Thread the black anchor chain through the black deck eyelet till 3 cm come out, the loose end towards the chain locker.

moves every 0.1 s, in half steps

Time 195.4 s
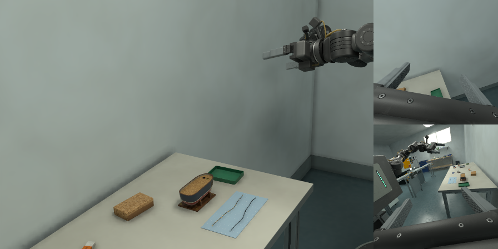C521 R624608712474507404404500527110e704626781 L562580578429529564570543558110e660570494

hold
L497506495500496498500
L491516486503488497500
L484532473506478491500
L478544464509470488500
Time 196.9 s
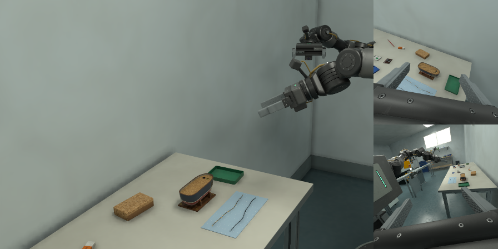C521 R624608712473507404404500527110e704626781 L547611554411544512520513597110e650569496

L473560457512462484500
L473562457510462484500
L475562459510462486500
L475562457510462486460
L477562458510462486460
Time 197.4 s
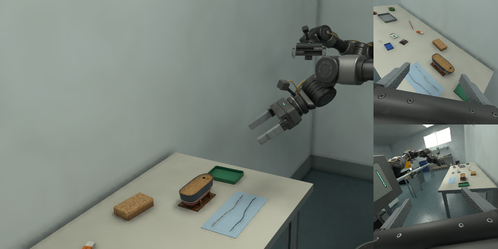C521 R624608712473507404404500527110e704626781 L541626543417554490490503599106e636572500

L477564458510462484460
L477564459512462484460
L478564462512462484460
L480566462510462486460
L480568464510462486463
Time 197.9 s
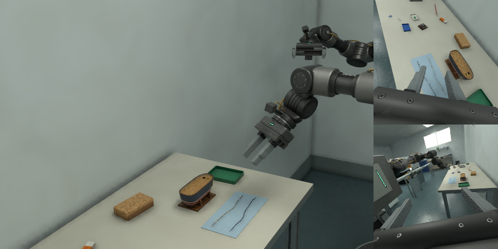C521 R624608712473507404404500527110e704626781 L536640535429565473463497593043e622585505

L481562467510464486500
L486556474509468488500
L489548477507472489500e463544526
L489550479507474489500e465524527
L487554478509472488500e464512528
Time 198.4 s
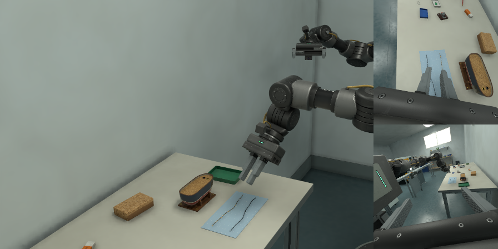C521 R624608712473507404404500527110e704626781 L532655528446575461438496578020e612598511

L489560479509468488500e462512532
L491568479510464486500e458518537
L492570482510464486500e457520543
L494568484509466488500e458520546
L496558489507470489500e464516541
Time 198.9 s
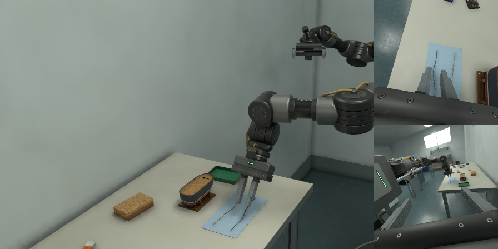C521 R624608712473507404404500527110e704626781 L530671523466583455418498558020e602602520

L499546496506478491500e471512534
L500530498506484493500
hold
L502504500
hold
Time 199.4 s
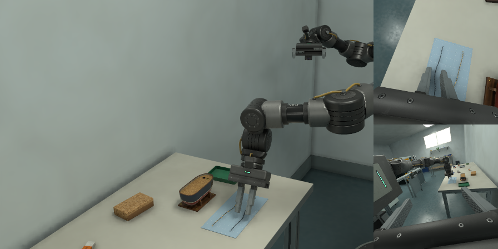C521 R624608712474507404404500527110e704626781 L530676523474585455413500550020e598603525

L500500500
hold
L500504500
L500508500
L500512500
L500512500
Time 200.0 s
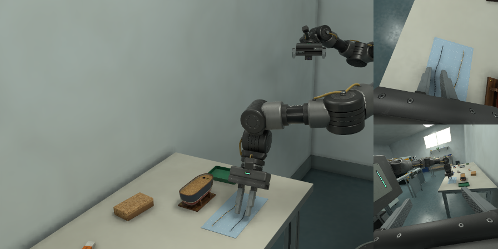C521 R624608712474507404404500527110e704626781 L530678523474585455413500550020e598604526

L500512500
L500512500
L500512500
L500512500
L500500500
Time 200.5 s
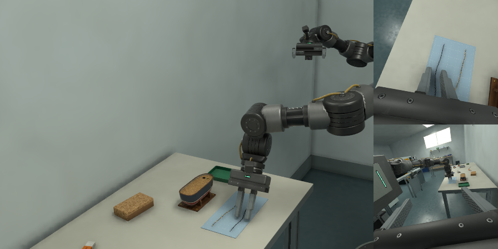C521 R624608712474507404404500527110e704626781 L530680523474585455413500550020e598605526

hold
hold
hold
hold
hold
L500500500500500500490
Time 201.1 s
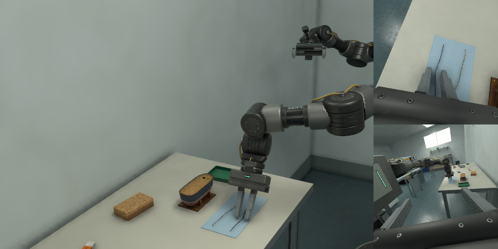C521 R624608712474507404404500527110e704626781 L530680523474585455413500550020e598605526

hold
hold
hold
L500500500500500500496
hold
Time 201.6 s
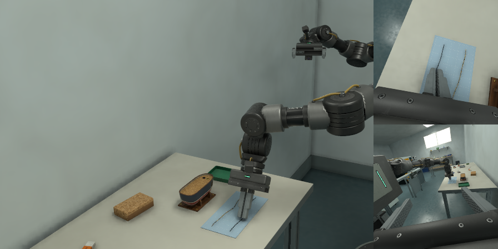C521 R624608712474507404404500527110e704626781 L530680523474585455413500550004e598605526

hold
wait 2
L500474500
L500448502e499470496
L500430502e495442497
Re500500500 L502430500e496428499
